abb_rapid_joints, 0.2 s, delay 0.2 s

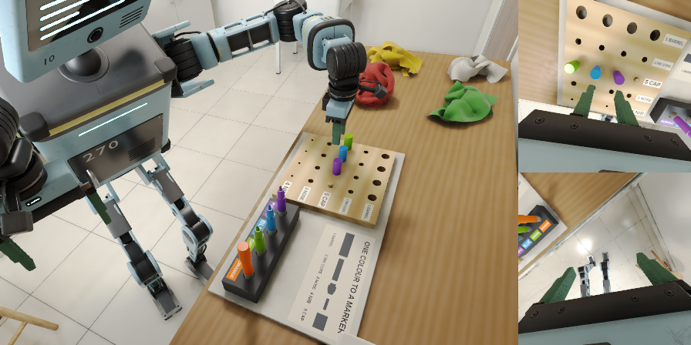R joints 150 42 -89 104 -65 103 -115, 461 -196 290, 0 0 -100, 0 -100 0, 110. L joints 145 72 -109 101 97 -91 52, 487 441 135, 0 0 -100, 41 -91 0, 37. Torso joints 337. Base. Camera 910 -143 702, -58 42 -70, 66 75 -9
T_ROB_R: MoveAbsJ [149.9,42.2,-89.3,104.1,-64.6,103.4,-114.9], vmax, fine, tool0;
T_ROB_R: g_MoveTo 110.0;
T_ROB_L: MoveAbsJ [144.7,71.5,-108.8,100.5,97.5,-91.3,51.8], vmax, fine, tool0;
T_ROB_L: g_MoveTo 37.0;
Set_torso [336.5];
Set_base [0.0,0.0,0.0];

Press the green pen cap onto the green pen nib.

T_ROB_R: MoveAbsJ [149.9,42.2,-89.3,104.0,-64.6,103.4,-115.0], vmax, fine, tool0;
T_ROB_L: MoveAbsJ [141.3,78.9,-108.3,96.4,93.6,-90.3,40.9], vmax, fine, tool0;
